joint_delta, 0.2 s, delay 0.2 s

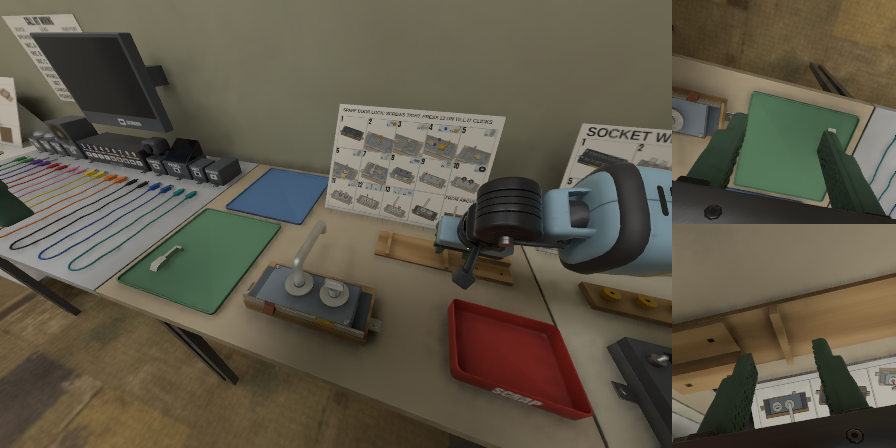R joints 133 54 -103 121 -117 82 -89, 540 -274 61, 47 -17 -87, 35 94 1, 45. L joints 159 58 -86 108 -58 115 -141, 402 299 305, 1 0 -100, 34 94 0, 56. Torso joints 330. Base. Camera 223 -4 419, 76 -4 -65, -5 -100 0

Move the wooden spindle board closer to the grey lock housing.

R462483487428467456471500 L500500500500500500500500 B500500500
